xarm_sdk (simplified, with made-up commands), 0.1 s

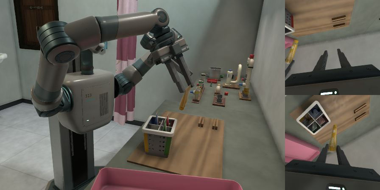R 621 14 278, 45 18 -87, 28 90 33, 34. L 508 246 273, 81 19 -55, -23 97 -1, 42. Base. Camera 980 -692 486, -59 75 -30, 77 63 4
right.set_servo_cartesian([620.6, 14.1, 278.5, 159.3, 21.1, 155.0])
right.set_gripper_position(227)
left.set_servo_cartesian([507.8, 245.8, 273.2, -179.2, 56.7, -165.9])
left.set_gripper_position(280)
base.move(0.0, 0.0, 0.0)

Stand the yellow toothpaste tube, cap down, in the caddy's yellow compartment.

right.set_servo_cartesian([589.7, -12.4, 297.2, 162.5, 30.7, 163.9])
right.set_gripper_position(201)
left.set_servo_cartesian([508.0, 245.9, 273.2, -179.3, 56.7, -166.0])
